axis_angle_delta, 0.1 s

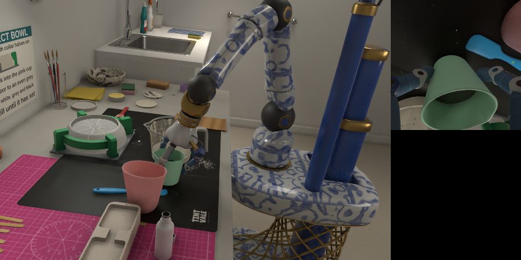R 387 242 54, 27 0 -96, 95 14 27, 69, tips 0 -42 145, 34 21 144, -39 23 146. Base. Camera 294 1059 549, 3 -91 -41, -99 -8 10

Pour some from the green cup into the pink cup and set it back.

position: 0.0 0.0 0.0; rotation: 0.41 -0.91 -0.02 0.1; gripper: 5.3; thumb: 0.0 2.0 -0.5; index: -2.2 -1.5 -0.9; middle: 2.4 -1.5 -0.6
base: 0.0 0.0 0.0
